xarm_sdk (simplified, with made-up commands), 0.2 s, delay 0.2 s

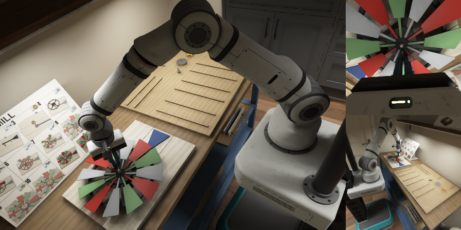R 497 412 66, 0 1 -100, 41 91 1, 5. Base. Camera -30 615 744, 51 -50 -70, -78 -61 -13
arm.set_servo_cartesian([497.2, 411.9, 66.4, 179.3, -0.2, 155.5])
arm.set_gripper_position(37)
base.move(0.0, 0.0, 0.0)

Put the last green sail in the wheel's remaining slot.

arm.set_servo_cartesian([497.3, 412.0, 66.1, 179.4, -0.1, 155.5])
arm.set_gripper_position(153)
